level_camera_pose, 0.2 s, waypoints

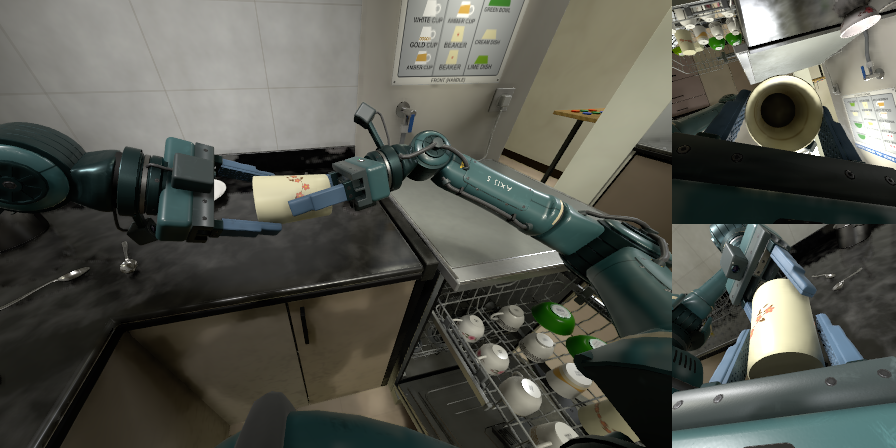R -57 167 283, -94 19 -29, -23 26 94, 70. L -97 168 274, 78 44 45, -21 -49 85, 72. Base. Head -14 37. Camera 1224, 0 60 80, 100 0 0
R486542321406519471477526594070 L476542318578544545479451585072 B500500500 E500500

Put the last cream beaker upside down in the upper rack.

R486542321406519471476526594067 L476542318578544545479451585067 E501500
